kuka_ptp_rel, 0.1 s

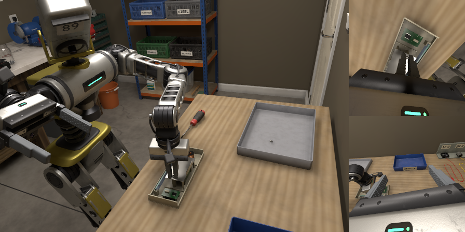R joints 83 120 -44 143 -88 53 27, 342 -359 345, 91 2 -42, 9 -99 14, 110. L joints 82 -8 -85 69 -100 93 0, 428 -114 55, 0 0 -100, -97 -24 0, 7. Torso joints 388. Base. Camera 719 -639 622, -38 77 -51, 91 39 -10

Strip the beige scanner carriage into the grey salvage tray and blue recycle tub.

L: PTP_REL {A1 -0.27, A2 -0.02, A3 0.38, A4 -0.07, A5 -0.44, A6 0.26, A7 11.83}
L: GRIP(0.2)
